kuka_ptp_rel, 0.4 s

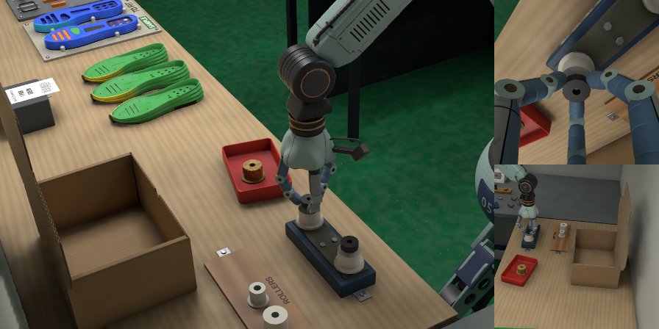R joints 6 19 102 1 50 -21, 461 -50 91, 0 0 -100, 97 25 0, 24, tips 0 -20 146, 17 10 146, -18 10 146. Torso joints 234. Camera 953 822 876, -33 -75 -57, -90 44 -7

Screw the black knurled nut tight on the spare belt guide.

PTP_REL {A1 -0.14, A2 0.06, A3 -0.09, A4 -0.43, A5 0.10, A6 45.59}
GRIP(9.4)
